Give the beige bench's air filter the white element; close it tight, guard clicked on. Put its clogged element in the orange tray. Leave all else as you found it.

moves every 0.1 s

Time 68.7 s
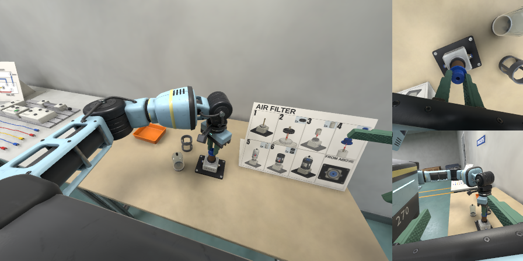C542 R571548281406507533532491594110e621603213 L517610335500600500434500575023e441556322 E515542

L500500500500452500500
L500500500500449500500
L500500500500448500500
L501500500500448500500
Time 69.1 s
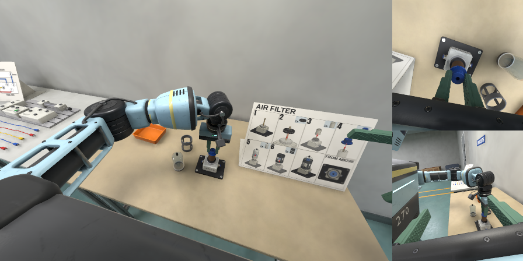C542 R571548281406507533532491594110e621603213 L517610335500600500401500510023e442557322 E515542

L501500500500448500500
L501500500500448499500
L501499500500448499500
L501499500500448499500
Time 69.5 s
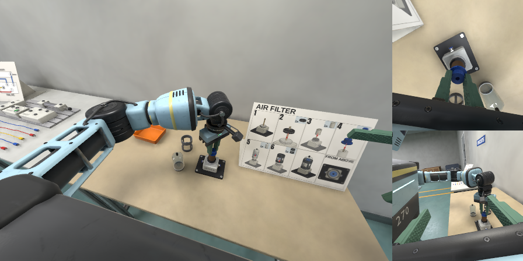C542 R571548281406507533532491594110e621603213 L517610335500600499423499437023e442559322 E515542

L502499500500448499500
L502499500500448499500
L502499500500448499500
L502499501500449499500
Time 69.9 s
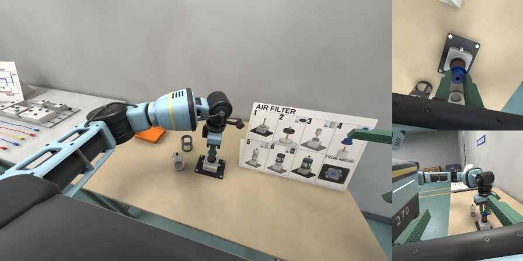C542 R571548281406507533532491594110e621603213 L517610335500600499490499400023e442561321 E515542

L502499501501448499500
L502499501501448500500
L502499501500448500500
L502499501501448499500
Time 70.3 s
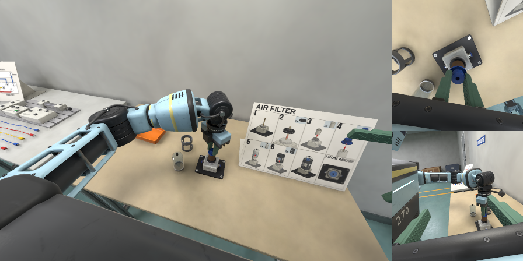C542 R571548281406507533532491594110e621603213 L517610335499600499563500422023e442563321 E515542

L502499502501448499500
L502499502501448499500
L502499502501448500500
L501499502500448500500
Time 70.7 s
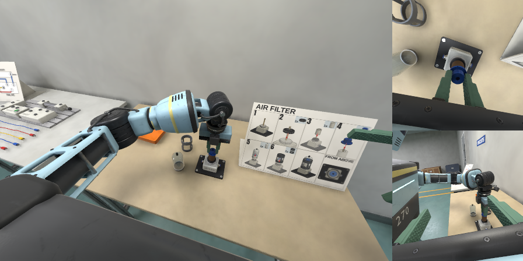C542 R571548281406507533532491594110e621603213 L517610335500600499599500490023e443565321 E515542

L501499502500448499500
L501499502501448500500
L501499502501448500500
L501499502501448500500
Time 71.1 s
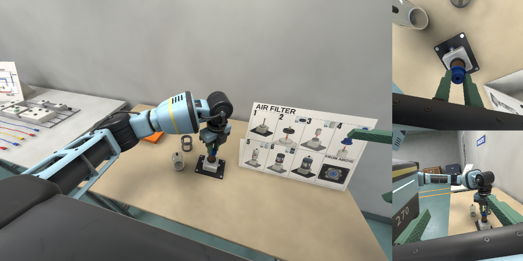C542 R571548281406507533532491594110e621603213 L517610335500600499578501563023e443568320 E515542

L500499501501448500500
L500499501501448500500
L500499501501461500500
L500499501500482499500
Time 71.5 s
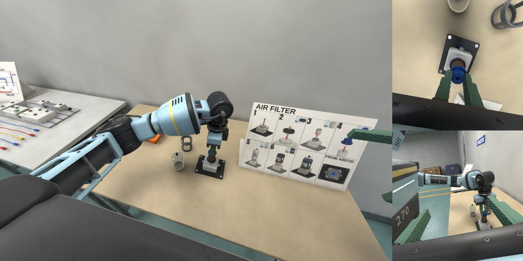C542 R571548281406507533532491594110e621603213 L517610335499600499518501598023e444571319 E515542

hold
hold
L500499501500500500514
L500499501500500500509
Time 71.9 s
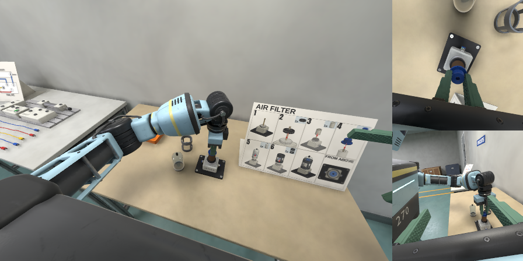C542 R571548281406507533532491594110e621603213 L517610335500600499514501599025e444571319 E515542

hold
hold
L500500499500506500500
L500500499500524500500
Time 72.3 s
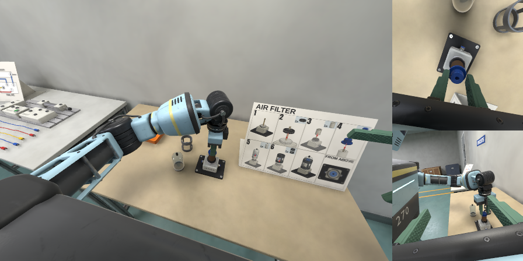C542 R571548281406507533532491594110e621603213 L517610335500600499517501599032e444571319 E515542

L500500500500543500500
L500500500500551500500
L500500501501551500500
L500500500500551500500
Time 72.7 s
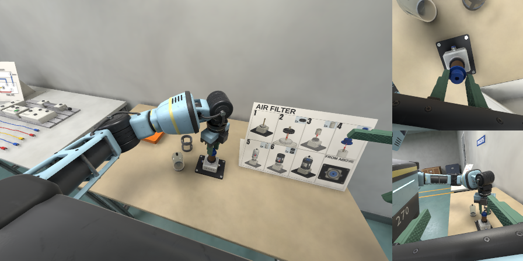C542 R571548281406507533532491594110e621603213 L517610335500600500577500564032e443568320 E515542

L500500500500552500500
L500500500500552500500
L500500500500552500500
L500500500500552500500
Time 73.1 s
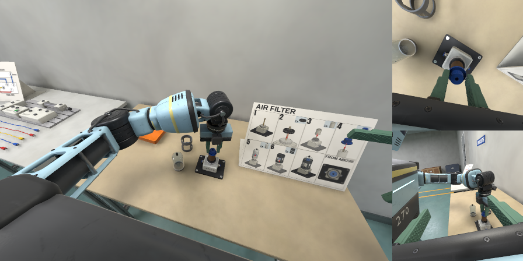C542 R571548281406507533532491594110e621603213 L517610335500600499600500491032e442565321 E515542

L500500500500552500500
L500500500500552500500
L500500500500552500500
L500500500500552500500
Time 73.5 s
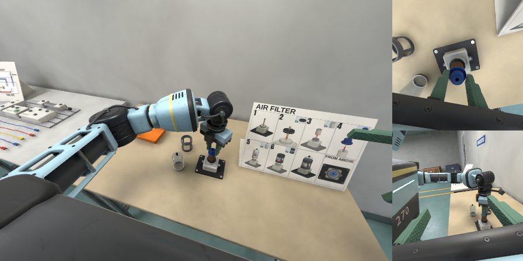C542 R571548281406507533532491594110e621603213 L517610335500600499564500423032e442562321 E515542

L500500500500552500500
L500500500500551500500
L500500500500551500500
L500500501500552500500
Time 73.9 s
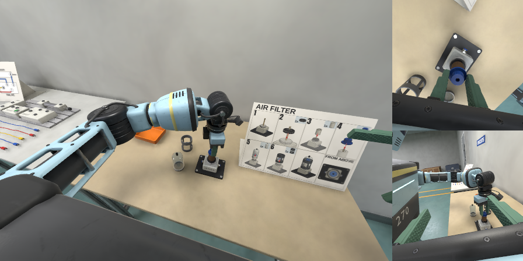C542 R571548281406507533532491594110e621603213 L517610335500600499501499400032e442560321 E515542

L500500501500552500500
L500500500500552500500
L500500499500552500500
L500500500500552500500
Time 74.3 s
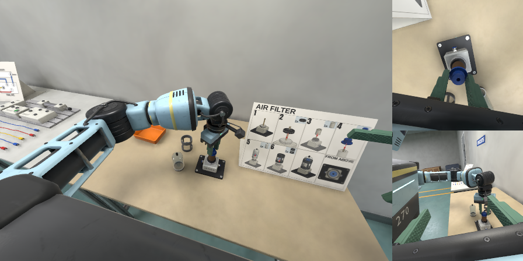C542 R571548281406507533532491594110e621603213 L517610335500600499423500436032e442559322 E515542

L500500501500552500500
L500500500500552500500
L500500500500552500500
L500501500500552501500
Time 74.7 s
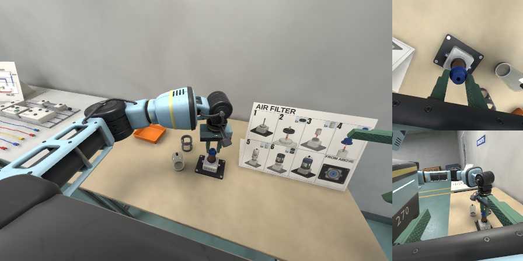C542 R571548281406507533532491594110e621603213 L517610335500600499400500509032e441557322 E515542

L500501500500552501500
L500500500500552500500
L500499500500547500500
L500500500500528500500
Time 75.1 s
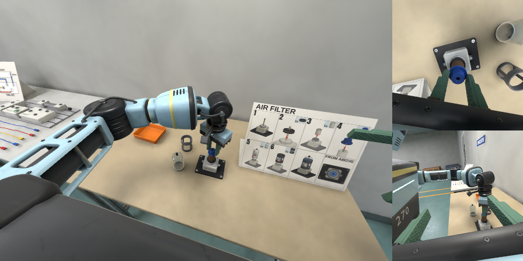C542 R571548281406507533532491594110e621603213 L517610335500600499434500575032e442556322 E515542

L500500500
hold
hold
L500500500500500500468
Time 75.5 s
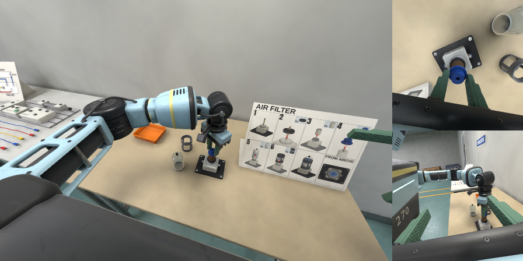C542 R571548281406507533532491594110e621603213 L517610335500600499440500580032e441556322 E515542

hold
hold
hold
L500500500500495500500
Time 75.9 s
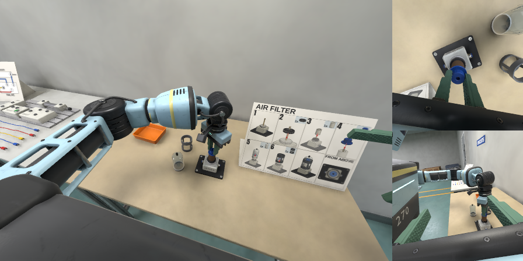C542 R571548281406507533532491594110e621603213 L517610335500600499440501580023e441556322 E515542

L500500500500476500500
L500500500500457500500
L500500500500449500500
L500500500500448500500
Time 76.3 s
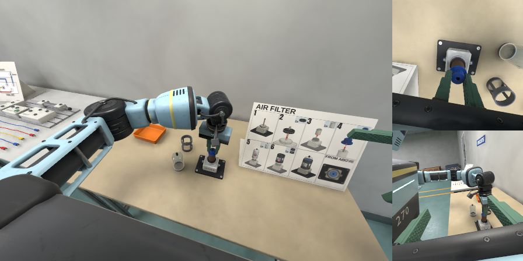C542 R571548281406507533532491594110e621603213 L517610335500600499404500529023e442557322 E515542

L500500500500448500500
L501500499500448500500
L501500499500448500500
L501500499500448500500
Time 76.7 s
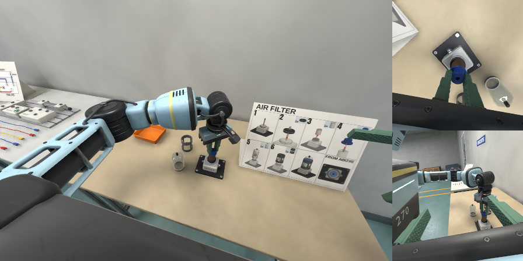C542 R571548281406507533532491594110e621603213 L517610335500600499412499453023e442558322 E515542

L502500500500448500500
L502500500500449499500
L502499500500449499500
L502499500500448499500
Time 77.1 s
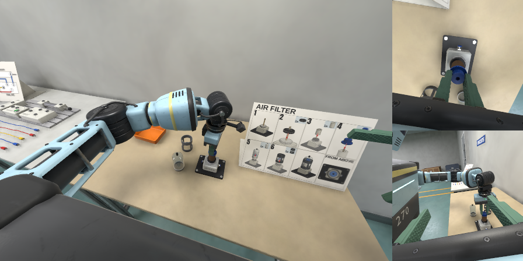C542 R571548281406507533532491594110e621603213 L517610335499600499471499404023e442560321 E515542

L502499500500448499500
L503499501501448499500
L503499501501448499500
L503499501501448499500
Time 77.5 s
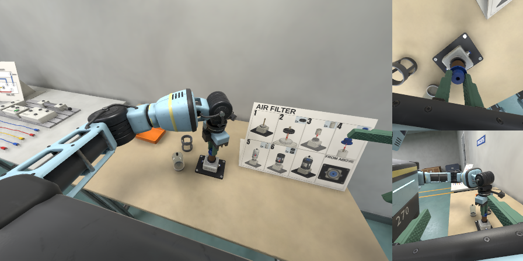C542 R571548281406507533532491594110e621603213 L517610335500600499547500412023e442562321 E515542

L502499501500448499500
L502499502500448499500
L502499502501448500500
L502499502501448500500
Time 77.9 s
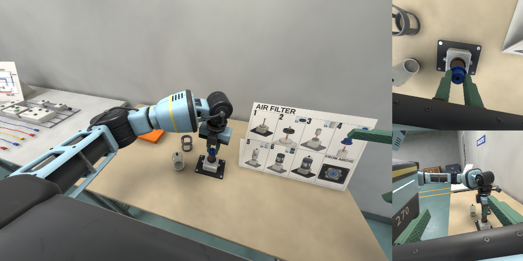C542 R571548281406507533532491594110e621603213 L517610334499600499596500471023e442564321 E515542

L502499502501448499500
L501499502501448499500
L501499502501448500500
L501499502501448500500
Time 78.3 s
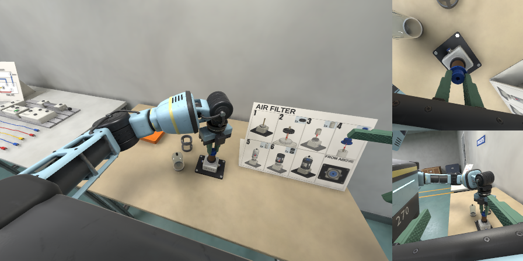C542 R571548281406507533532491594110e621603213 L517610334499600499588501547023e443567320 E515542

L501499502501448499500
L500499502500447499500
L500499502500448500500
L500499501501453500500
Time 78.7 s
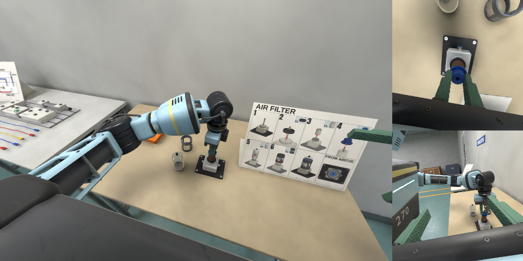C542 R571548281406507533532491594110e621603213 L517610335500600499530501595023e444570319 E515542

L500499501501472500500
L500499501500490500500
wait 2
L500500500500500500500
hold
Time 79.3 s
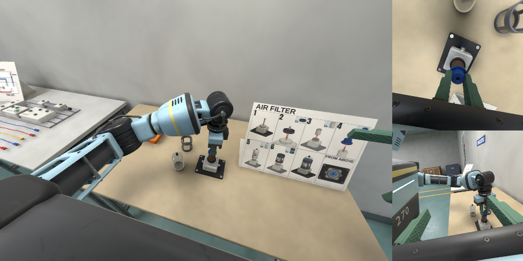C542 R571548281406507533532491594110e621603213 L517610335500600500513501599023e444571319 E515542

hold
hold
L500500500500500500514
L500500500500500500509
hold
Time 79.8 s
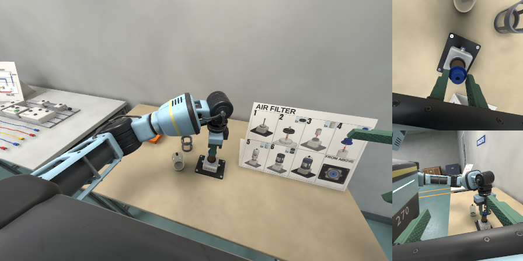C542 R571548281406507533532491594110e621603213 L517610335500600500513500599033e444571319 E515542

hold
L500500500500503500500
L500500500500521500500
L499499501500540500500
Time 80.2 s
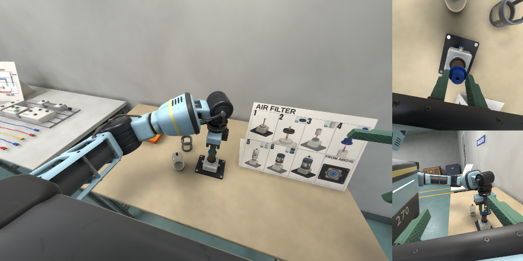C542 R571548281406507533532491594110e621603213 L517610335500600500534500594032e444570319 E515542

L499499501500550500500
L500499500500552500500
L500500500500552500500
L500500500500552500500
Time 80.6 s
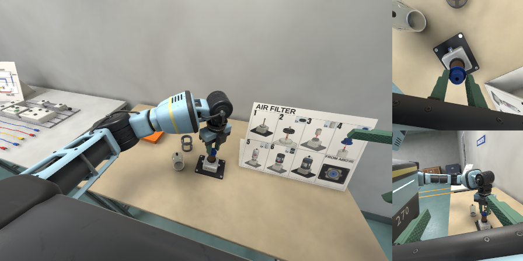C542 R571548281406507533532491594110e621603213 L517610335500600499586500551032e443567320 E515542

L500500500500552500500
L501500500500551500500
L500500500500551500500
L500500500500552500500
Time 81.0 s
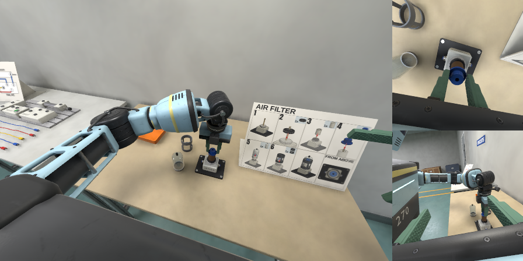C542 R571548281406507533532491594110e621603213 L517610335500600499594500467032e442564321 E515542

L500500500500552500500
L500500500500552500500
L500500500500552500500
L500500500500552500500
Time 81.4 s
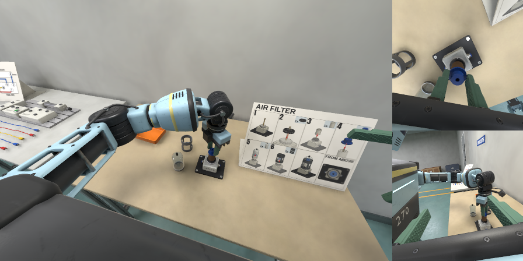C542 R571548281406507533532491594110e621603213 L517610335500600499543500410032e442562321 E515542

L500500500500552500500
L500500500500552500500
L500500500500552500500
L500500500500552500500
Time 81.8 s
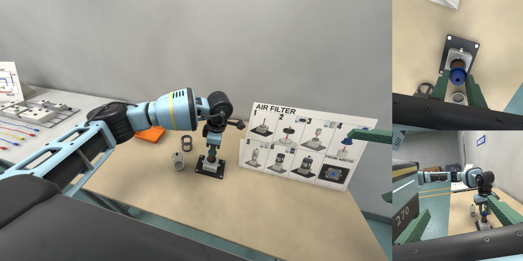C542 R571548281406507533532491594110e621603213 L517610335500600500466500406032e442560321 E515542

L500500500500551500500
L500501500500552500500
L500501501500552500500
L500500501500552500500
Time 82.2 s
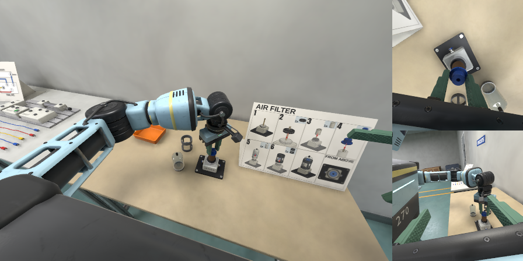C542 R571548281406507533532491594110e621603213 L517610335500600500410500457032e442559322 E515542

L500499500500551500500
L500500500500552501500
L500501500500552501500
L500500500500552500500
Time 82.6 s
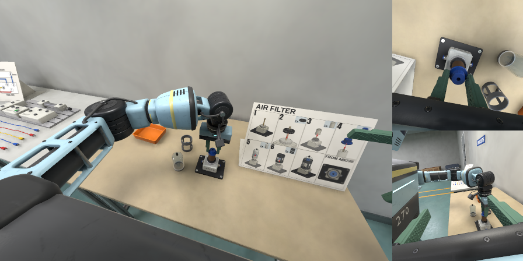C542 R571548281406507533532491594110e621603213 L517610335500600500406500534032e442557322 E515542

L500500500500552500500
L500500500500549500500
L500500500500532500500
hold
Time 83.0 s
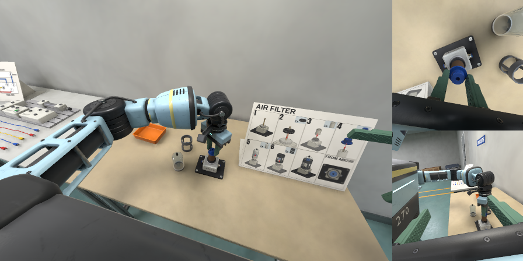C542 R571548281406507533532491594110e621603213 L517610335500600500440500580032e441556322 E515542

L500500500500502500500
hold
hold
L500500500500500500469
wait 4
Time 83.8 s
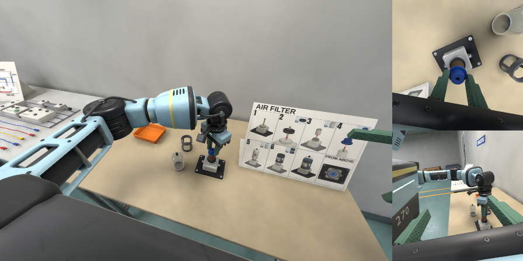C542 R571548281406507533532491594110e621603213 L517610335500600500440500580032e441556322 E515542

hold
hold
hold
L500500500500497500500
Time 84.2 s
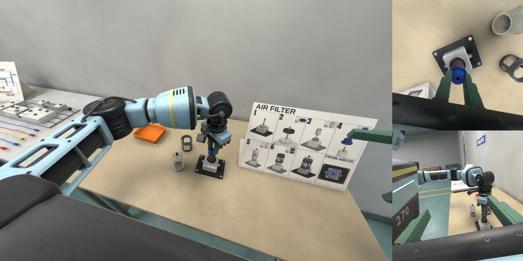C542 R571548281406507533532491594110e621603213 L517610335500600500440501580023e441556322 E515542

L500500500500480500500
L500500500500460500500
L500500500500450500500
L500500500500448500500
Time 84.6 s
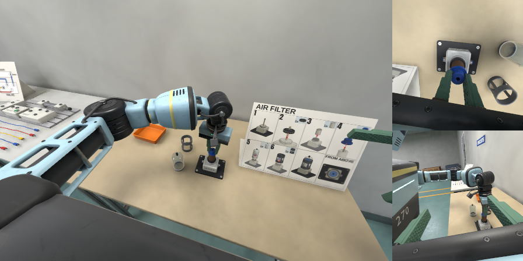C542 R571548281406507533532491594110e621603213 L517610335500600500405500532023e441557322 E515542

L500500500500448500500
L501500499500448500500
L501500499500449500500
L501500499500449499500
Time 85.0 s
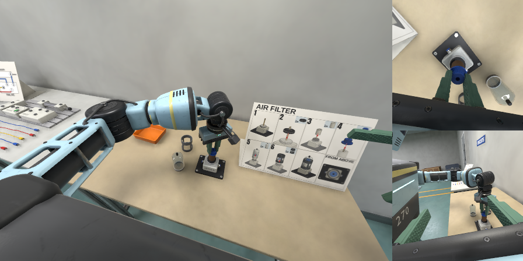C542 R571548281406507533532491594110e621603213 L517610335499600500410499456023e442558322 E515542

L501500499500448499500
L502499500500448499500
L502499500500448499500
L502499500500448499500
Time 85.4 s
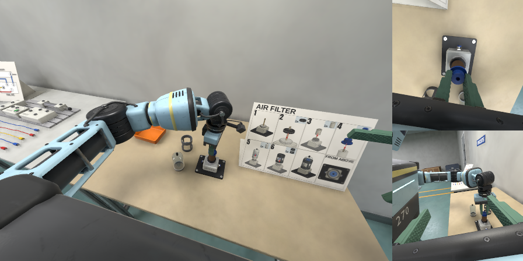C542 R571548281406507533532491594110e621603213 L517610335499600499467499405023e442560321 E515542

L502499500500448499500
L502499500500448499500
L502499501501448499500
L502499501501448499500
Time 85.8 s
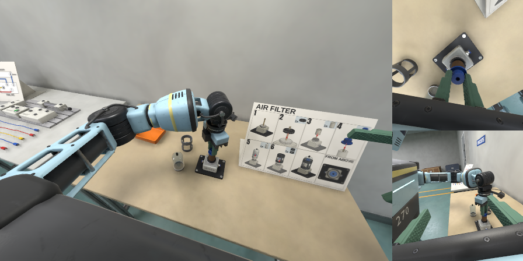C542 R571548281406507533532491594110e621603213 L517610335499600499544500410023e442562321 E515542

L502499501500448499500
L502499502500448499500
L502499502501448500500
L502499502501448500500
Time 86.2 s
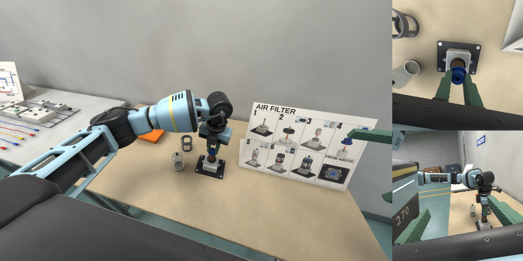C542 R571548281406507533532491594110e621603213 L517610335499600499595500467022e442564321 E515542

L501499502501448499500
L501499501500448499500
L501499501500448499500
L501499501501448500500
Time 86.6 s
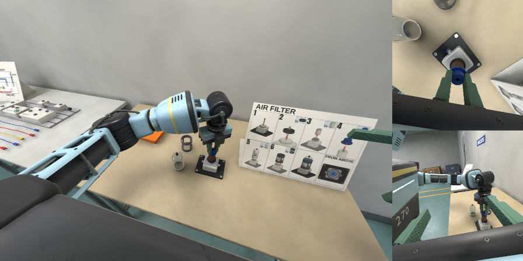C542 R571548281406507533532491594110e621603213 L517610335500600499590501544022e443567320 E515542

L501499501500448500500
L501499501501449499500
L501499501501448500500
L501499501500450500500
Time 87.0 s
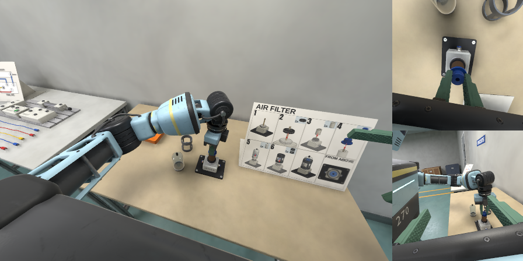C542 R571548281406507533532491594110e621603213 L517610335499600499533501594022e444570319 E515542

L501499501500468499500
L501499501501488499500
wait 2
L500500500500500500500
hold
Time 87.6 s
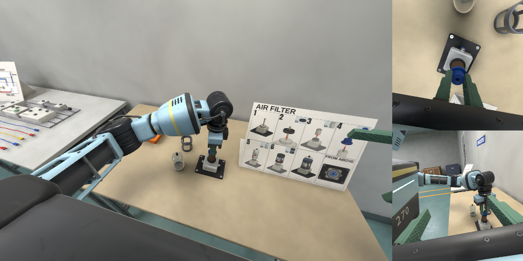C542 R571548281406507533532491594110e621603213 L517610335500600499514501599022e444571319 E515542

hold
hold
L500500500500500500515
L500500500500500500510
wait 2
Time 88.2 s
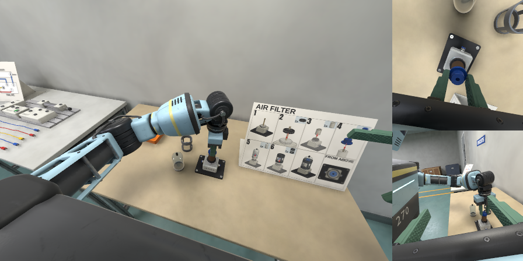C542 R571548281406507533532491594110e621603213 L517610335500600499514501599032e444571319 E515542

L500500500500501500500
L500500500500516500500
L500499501500537500500
L500499501500549500500
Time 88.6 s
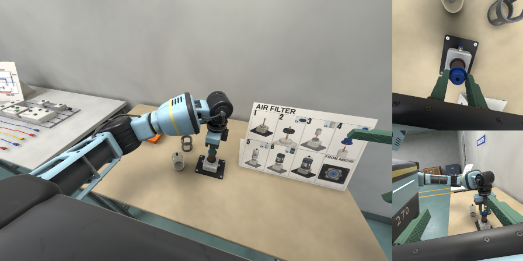C542 R571548281406507533532491594110e621603213 L517610335500600499540501592032e444570319 E515542

L501499500500552500500
L500500500500552500500
L500500500500552500500
L500499500500552500500
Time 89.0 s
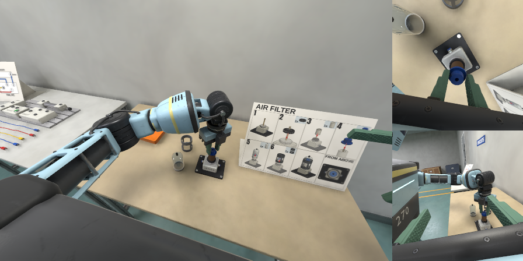C542 R571548281406507533532491594110e621603213 L517610335500600500593501537032e443566320 E515542

L500499500500552500500
L500500500500552500500
L500500500500552500500
L500500500500552500500
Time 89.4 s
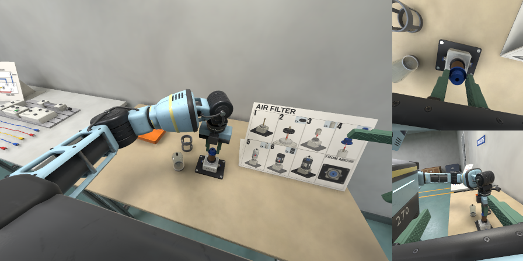C542 R571548281406507533532491594110e621603213 L517610335500600500592500460032e442564321 E515542

L500500500500552500500
L500500500500551500500
L500500500500551500500
L500500500500552500500
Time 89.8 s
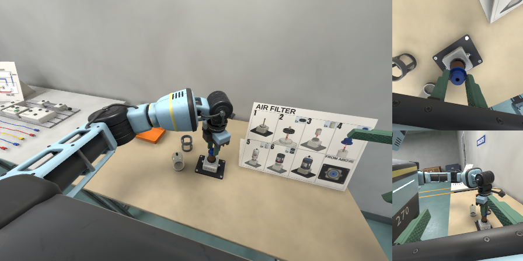C542 R571548281406507533532491594110e621603213 L517610335500600500537500407032e442562321 E515542

L500499500500552500500
L500500501500552500500
L500500501500552500500
L500500500500552500500
